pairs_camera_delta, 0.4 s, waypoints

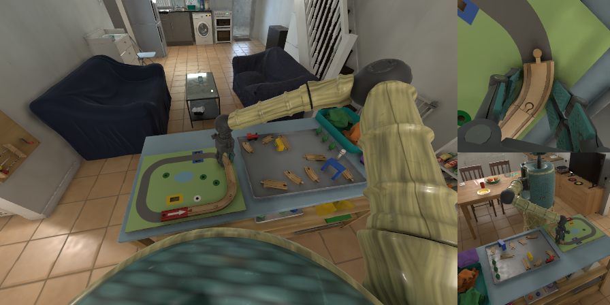R -19 38 818, 0 68 73, 86 -38 35, 53. Base. Camera 662, 0 -68 -74

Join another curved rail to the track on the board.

position x=+0 y=-8 z=-8 rotation rx=+0.1 ry=+0.0 rz=+0.1 grip=+3 | base forward=+0 left=+0 turn_left=+0.0
